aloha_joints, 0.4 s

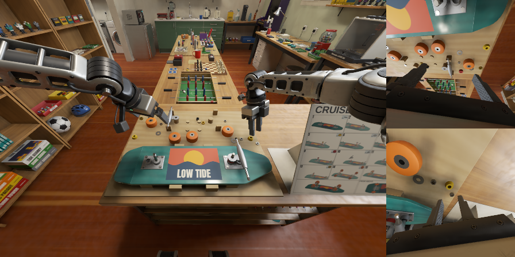R joints 92 28 -113 61 -78 93 -5, 506 -268 71, -30 -21 -93, 58 -82 0, 35. L joints 121 44 -126 117 -101 52 -121, 480 151 170, 45 -14 -88, 31 95 0, 110. Torso joints 453. Base. Head 0 45. Camera 122 0 468, 71 0 -71, 0 -100 0
[2.109, 0.762, -2.191, 2.047, -1.764, 0.903, -2.118, 1.00, 1.614, 0.491, -1.978, 1.064, -1.370, 1.631, -0.083, 0.32, 0.453, 0.000, 0.000, 0.000, -0.002, 0.786]

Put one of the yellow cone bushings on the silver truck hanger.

[2.108, 0.762, -2.191, 2.047, -1.763, 0.902, -2.119, 1.00, 1.573, 0.466, -1.985, 1.008, -1.389, 1.606, -0.120, 0.32, 0.453, 0.000, 0.000, 0.000, -0.004, 0.784]
